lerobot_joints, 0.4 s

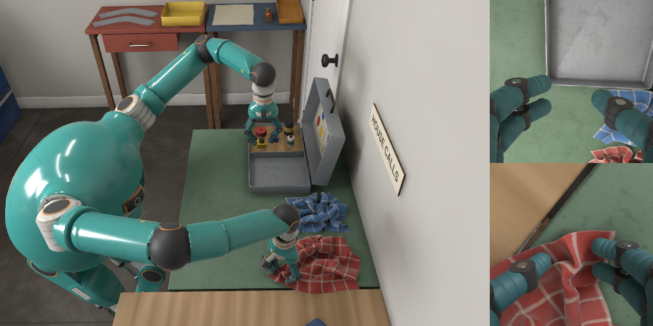R joints 131 48 -108 74 -66 71 82, 614 -125 17, 0 0 -100, -81 59 0, 35, tips 0 -26 145, 12 25 146, -12 26 146. L joints 143 80 -95 99 -65 94 58, 506 252 194, 0 0 -100, 99 17 0, 34, tips 0 26 145, 12 -25 147, -12 -25 147. Torso joints 355. Base. Camera 649 -796 1014, -14 74 -66, 98 17 -2
{"right_j1.pos": 130.7, "right_j2.pos": 47.7, "right_j3.pos": -108.4, "right_j4.pos": 73.6, "right_j5.pos": -65.5, "right_j6.pos": 70.8, "right_j7.pos": 82.3, "right_grip.pos": 27, "right_thumb_x.pos": 0.0, "right_thumb_y.pos": -26.3, "right_thumb_z.pos": 145.1, "right_index_x.pos": 11.5, "right_index_y.pos": 25.1, "right_index_z.pos": 146.2, "right_middle_x.pos": -11.5, "right_middle_y.pos": 25.7, "right_middle_z.pos": 146.2, "left_j1.pos": 142.7, "left_j2.pos": 80.1, "left_j3.pos": -94.9, "left_j4.pos": 99.4, "left_j5.pos": -65.3, "left_j6.pos": 94.0, "left_j7.pos": 57.6, "left_grip.pos": 27, "left_thumb_x.pos": 0.0, "left_thumb_y.pos": 26.2, "left_thumb_z.pos": 145.1, "left_index_x.pos": 11.5, "left_index_y.pos": -24.9, "left_index_z.pos": 146.9, "left_middle_x.pos": -11.5, "left_middle_y.pos": -25.0, "left_middle_z.pos": 146.7, "t1.pos": 354.7, "forward.pos": 0.0, "left.pos": 0.0, "turn_left.pos": 0.0}

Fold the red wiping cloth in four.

{"right_j1.pos": 130.6, "right_j2.pos": 47.6, "right_j3.pos": -108.5, "right_j4.pos": 73.6, "right_j5.pos": -65.6, "right_j6.pos": 70.7, "right_j7.pos": 82.3, "right_grip.pos": 12, "right_thumb_x.pos": 0.0, "right_thumb_y.pos": -16.2, "right_thumb_z.pos": 145.1, "right_index_x.pos": 11.5, "right_index_y.pos": 15.2, "right_index_z.pos": 146.1, "right_middle_x.pos": -11.5, "right_middle_y.pos": 15.8, "right_middle_z.pos": 146.1, "left_j1.pos": 142.7, "left_j2.pos": 80.1, "left_j3.pos": -94.9, "left_j4.pos": 99.3, "left_j5.pos": -65.3, "left_j6.pos": 94.0, "left_j7.pos": 57.5, "left_grip.pos": 27, "left_thumb_x.pos": 0.0, "left_thumb_y.pos": 26.5, "left_thumb_z.pos": 145.1, "left_index_x.pos": 11.5, "left_index_y.pos": -25.1, "left_index_z.pos": 147.2, "left_middle_x.pos": -11.5, "left_middle_y.pos": -25.3, "left_middle_z.pos": 147.0, "t1.pos": 354.7, "forward.pos": 0.1, "left.pos": 0.0, "turn_left.pos": 0.0}
